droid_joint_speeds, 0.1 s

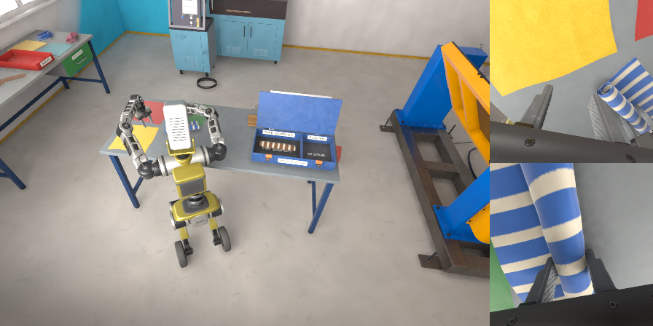R joints 107 11 -114 60 -65 81 140, 556 -78 19, 0 0 -100, -99 12 0, 38. L joints 115 16 -118 46 -49 94 50, 566 153 122, -9 -15 -98, 43 -90 10, 50. Torso joints 231. Base. Camera -1125 105 1386, 63 -27 -73, -37 -93 2

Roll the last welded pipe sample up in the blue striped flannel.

[0.00, 0.00, 0.00, 0.00, 0.00, 0.00, 0.00, 0.69, 0.00, 0.00, 0.00, 0.00, 0.00, 0.00, 0.00, 0.55, 0.000, 0.000, 0.000, 0.00]
